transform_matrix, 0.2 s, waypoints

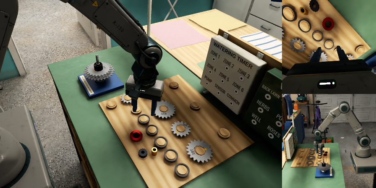R 506 -33 926, 0 0 -100, -69 72 0, 52. Base. Camera 230 -464 1461, 39 63 -67, 86 -51 1
matrix: -0.724 -0.689 -0.002 0.506 -0.689 0.724 0.002 -0.033 0.000 0.003 -1.000 0.926; gripper: 0.052
base: 0.000 0.000 0.000

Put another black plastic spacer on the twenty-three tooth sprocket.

matrix: -0.727 -0.687 0.002 0.506 -0.687 0.727 -0.001 -0.032 -0.001 -0.003 -1.000 0.911
